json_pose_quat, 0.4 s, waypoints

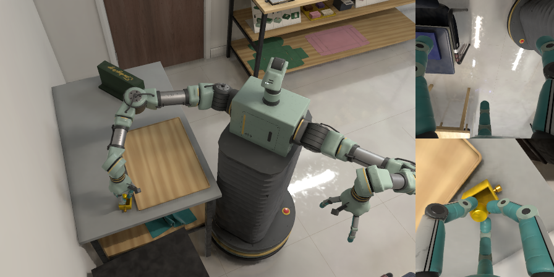R 557 -391 65, 5 4 -100, 90 -44 3, 22, tips 0 -20 147, 10 6 144, -21 14 147. L 300 427 309, 0 0 -100, 0 -100 0, 142, tips 0 82 147, 71 -41 147, -71 -41 147. Base. Camera 1041 306 1467, -53 -31 -79, -52 86 1
{"right": {"position": [0.557, -0.391, 0.065], "rotation": [0.003, -0.847, -0.530, -0.031], "gripper": 0.022, "thumb": [0.000, -0.020, 0.147], "index": [0.010, 0.006, 0.144], "middle": [-0.021, 0.014, 0.147]}, "left": {"position": [0.300, 0.427, 0.309], "rotation": [0.001, 1.000, 0.000, -0.001], "gripper": 0.142, "thumb": [0.000, 0.082, 0.147], "index": [0.071, -0.041, 0.147], "middle": [-0.071, -0.041, 0.147]}, "base": [0.000, 0.000, 0.000]}

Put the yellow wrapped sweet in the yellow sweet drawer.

{"right": {"position": [0.559, -0.392, 0.055], "rotation": [0.000, -0.846, -0.533, -0.034], "gripper": 0.007, "thumb": [0.000, -0.013, 0.145], "index": [0.010, 0.005, 0.143], "middle": [-0.014, 0.004, 0.143]}}
